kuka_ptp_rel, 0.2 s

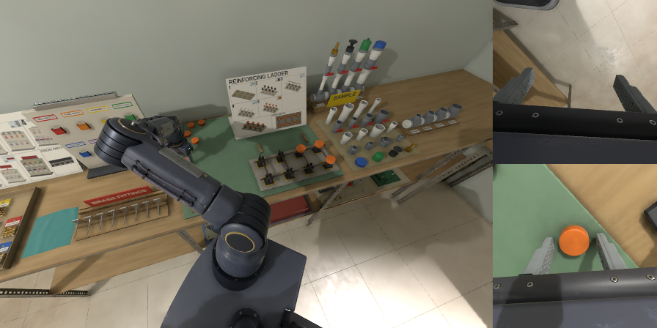R joints -7 66 -67 82 52 55 28, 494 -433 31, 0 0 -100, 100 3 0, 58. L joints 14 -5 -4 113 -21 67 -11, 316 364 263, 0 0 -100, 0 100 0, 110. Torso joints 521. Base. Head -66 54. Camera 3 -66 745, 24 -53 -81, -91 -41 0

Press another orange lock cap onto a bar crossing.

R: PTP_REL {A1 0.43, A2 0.46, A3 0.55, A4 -0.08, A5 0.29, A6 -0.62, A7 -0.14}
